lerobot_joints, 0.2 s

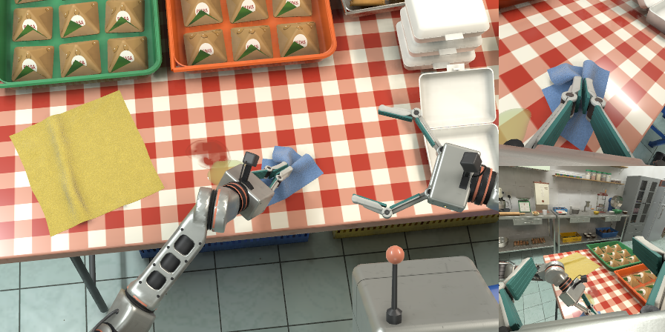R joints 84 35 -37 133 -131 62 -4, 515 4 1208, 43 90 -7, 87 -39 29, 144. L joints 52 37 -40 110 -143 68 -21, 672 109 803, 52 -61 -60, -77 -64 0, 2. Torso joints 174. Camera -47 256 2469, 40 -4 -91, -11 -99 0
{"right_j1.pos": 84.5, "right_j2.pos": 35.2, "right_j3.pos": -37.2, "right_j4.pos": 133.4, "right_j5.pos": -131.2, "right_j6.pos": 62.4, "right_j7.pos": -3.8, "right_grip.pos": 100, "left_j1.pos": 51.6, "left_j2.pos": 36.7, "left_j3.pos": -40.0, "left_j4.pos": 110.3, "left_j5.pos": -143.0, "left_j6.pos": 68.2, "left_j7.pos": -21.0, "left_grip.pos": 2, "t1.pos": 173.7}

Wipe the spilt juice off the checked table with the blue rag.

{"right_j1.pos": 84.4, "right_j2.pos": 35.3, "right_j3.pos": -37.2, "right_j4.pos": 133.4, "right_j5.pos": -131.2, "right_j6.pos": 62.4, "right_j7.pos": -3.8, "right_grip.pos": 100, "left_j1.pos": 48.8, "left_j2.pos": 39.3, "left_j3.pos": -38.4, "left_j4.pos": 109.6, "left_j5.pos": -140.3, "left_j6.pos": 65.6, "left_j7.pos": -22.8, "left_grip.pos": 1, "t1.pos": 173.7}
